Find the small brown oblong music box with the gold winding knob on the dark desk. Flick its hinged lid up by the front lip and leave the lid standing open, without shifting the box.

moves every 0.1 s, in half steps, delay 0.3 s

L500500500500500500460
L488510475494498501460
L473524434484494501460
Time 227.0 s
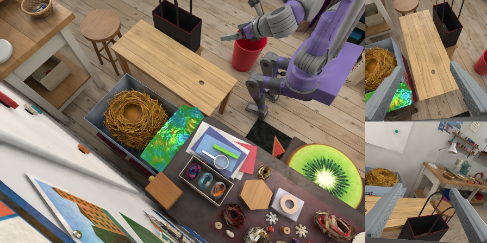C568 R592686542408507462462467587080e704650482 L543677413457573553578501563080e648652445

L461534406480490501468
L458536400478490499500
L458536400477490501500
L458536400477490501500
L460536401477490501500
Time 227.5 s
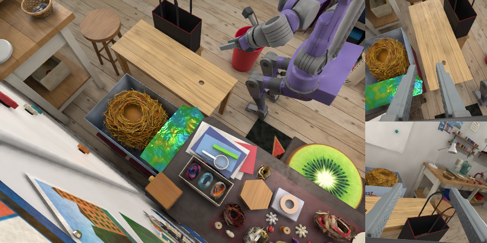C568 R592686542408507462462468587080e704650482 L537682398454578542574508566030e643651441

L460536401477490501500
L460536401476490503500
L460536401476490503500
L459536402477490501500
L457536401477490501500
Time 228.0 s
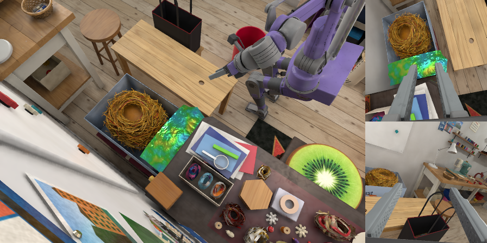C568 R592686542408507462462468587080e704650482 L526692372450584521569523569030e633651430

L457536401477490501500
L459538402477490501500
L459538405477490501500
L458538407477490501500
L456540406476490503500
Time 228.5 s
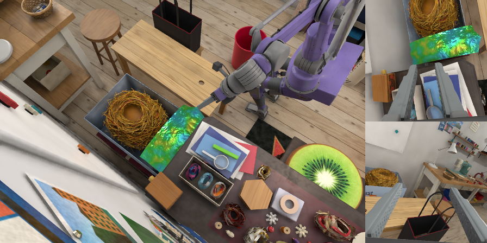C568 R592686542408507462462468587080e704650482 L514702345448586500562538569030e622654419

L456542406476490503500
L458542407477490501500
L457544409477490501500
L456546410477490501500
L454548412477490501500
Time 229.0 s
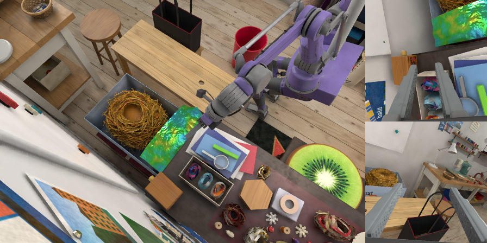C568 R592686542408507462462468587080e704650482 L503713319448582477556553564030e611660407

L454550416477490501500
L453554421477490501500
L458552431479490502500
L465546446483492503500
L477530469489496502500
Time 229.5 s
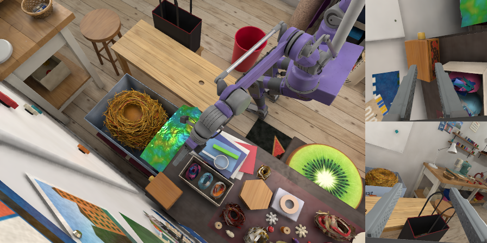C568 R592686542408507462462468587080e704650482 L490726295450575456550566557030e599672394

L491512489
hold
hold
L500506497
L496530492
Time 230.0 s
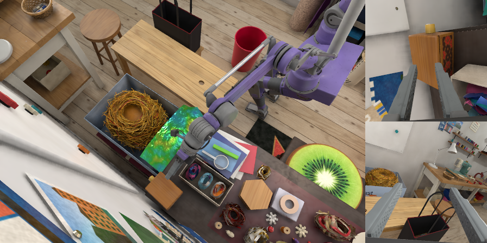C568 R592686542408507462462468587080e704650482 L484734286452569447547572551030e592683388

L492552487
L492552487
L492538490
L493520493
L493506493
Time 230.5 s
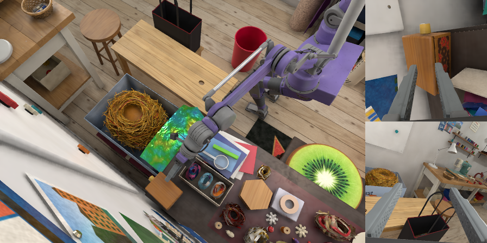C568 R592686542408507462462468587080e704650482 L483742284452569447546572551030e591686386

L495494494
L498486496
L498480499
L497474498
L495466494494500505500
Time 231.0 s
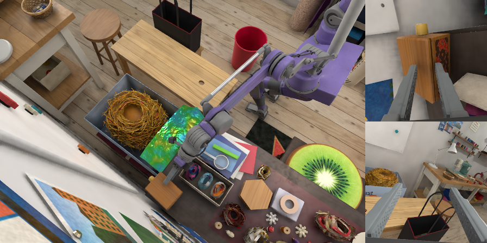C568 R592686542408507462462468587080e704650482 L481745282452570447547572552030e589690384

L494458491488500511500
L489454488482500515500
L485452482481500516500
L477454477480500518500
L473458469479500519500
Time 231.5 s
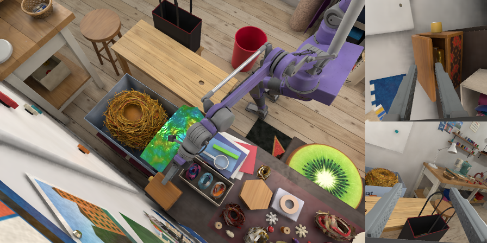C568 R592686542408507462462468587080e704650482 L480736280448564443543577547030e590688385

L468464465478500521500
L466470461478500521500
L464478460477500518500
L464486460477500518500
L468494465481500516500
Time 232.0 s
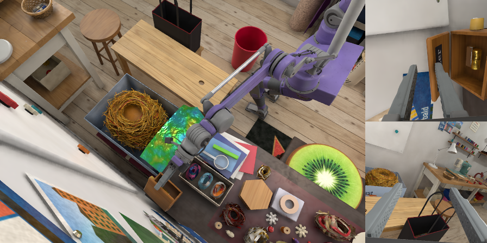C568 R592686542408507462462468587080e704650482 L472724272438540432526592530030e589691383

L475498473485500514500
L486500485
L496500495
hold
hold
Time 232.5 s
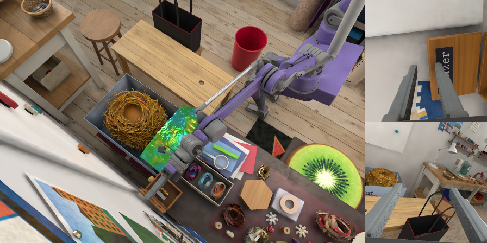C568 R592686542408507462462468587080e704650482 L465722264435521427514598516030e585703377

L522490525
L545478551500500500540
L561468570500500500540
L566466573500500500540
L568468574500500500535
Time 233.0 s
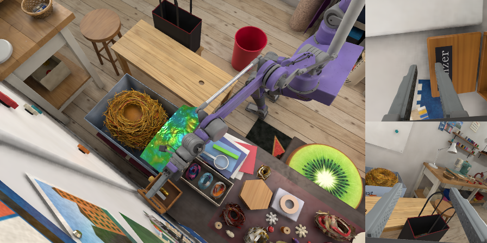C568 R592686542408507462462467587080e704650482 L469720269434521427514598515030e588693383

L563468571
L538478546
L513492516
hold
L498502499
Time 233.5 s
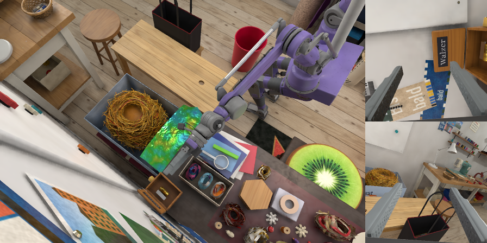C568 R592686542408507462462468587080e704650482 L485712286434520427514598515080e598672397

hold
hold
hold
hold
hold
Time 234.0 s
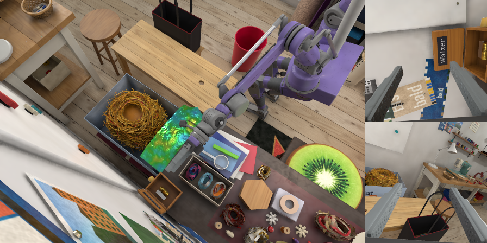C568 R592686542408507462462468587080e704650482 L485712287434521427514598515080e600670399

hold
hold
hold
hold
hold
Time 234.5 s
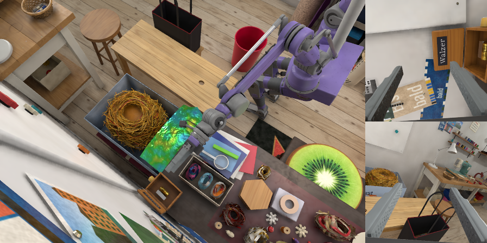C568 R592686542408507462462468587080e704650482 L485712287434521427514598515080e600670399

hold
hold
hold
hold
hold
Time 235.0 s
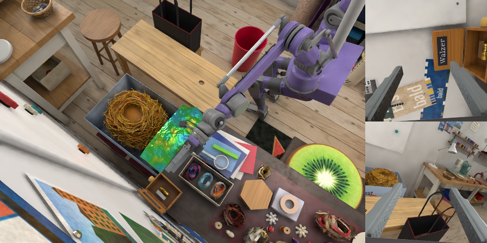C568 R592686542408507462462468587080e704650482 L485712287434521427514598515080e599670399

done
